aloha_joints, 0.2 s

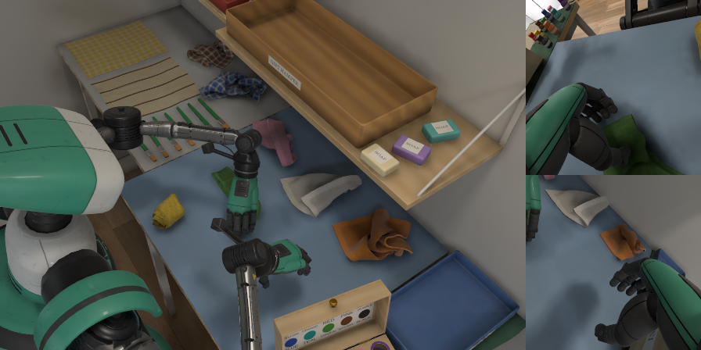R joints 70 78 -52 141 61 -77 55, 441 -208 129, 1 0 -100, 99 11 1, 60, tips 15 9 124, 21 84 125, 4 84 125, -13 85 121, -27 87 109. L joints 81 26 -71 81 100 -92 -82, 489 37 24, 8 8 -99, 70 70 11, 53, tips 15 -13 124, 21 -81 125, 4 -81 125, -13 -81 122, -28 -84 109. Torso joints 170. Base. Camera 79 -652 1092, 38 54 -75, 82 -57 1
[1.417, 0.451, -1.242, 1.422, 1.744, -1.601, -1.424, 0.55, 0.015, -0.013, 0.124, 0.021, -0.081, 0.125, 0.004, -0.081, 0.125, -0.013, -0.081, 0.122, -0.028, -0.084, 0.109, 1.227, 1.362, -0.901, 2.457, 1.059, -1.345, 0.963, 0.62, 0.015, 0.009, 0.124, 0.021, 0.084, 0.125, 0.004, 0.084, 0.125, -0.013, 0.085, 0.121, -0.027, 0.087, 0.109, 0.170, 0.000, 0.000, 0.000]

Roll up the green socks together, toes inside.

[1.409, 0.452, -1.246, 1.426, 1.731, -1.589, -1.423, 0.55, 0.015, -0.012, 0.124, 0.021, -0.080, 0.125, 0.004, -0.081, 0.125, -0.013, -0.082, 0.122, -0.028, -0.084, 0.109, 1.227, 1.362, -0.901, 2.457, 1.059, -1.344, 0.963, 0.62, 0.015, 0.009, 0.124, 0.021, 0.084, 0.125, 0.004, 0.085, 0.125, -0.013, 0.085, 0.121, -0.027, 0.087, 0.109, 0.170, 0.000, 0.000, 0.000]
